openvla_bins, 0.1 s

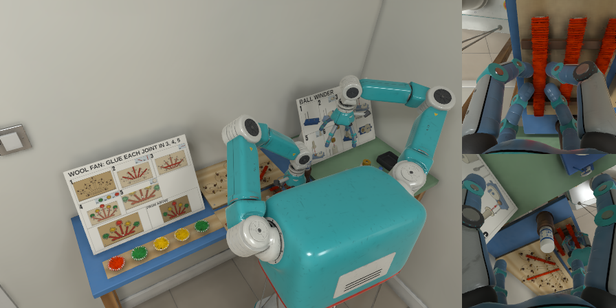R 414 -69 1344, -2 76 65, -70 45 -55, 126, tips 0 -73 123, 72 0 123, 0 72 123, -72 0 123. L 242 160 1378, -3 76 65, -97 -19 18, 22, tips 0 19 123, 17 0 123, 0 -17 123, -18 0 123. Base. Camera 1834, 2 -76 -65

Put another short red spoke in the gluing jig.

128 128 128 128 128 128 255 128 128 128 128 128 128 128 128 128 128 128 128 127 125 126 128 132 131 36 128 128 128 128 128 128 128 128 128 128 128 128 128 128 128
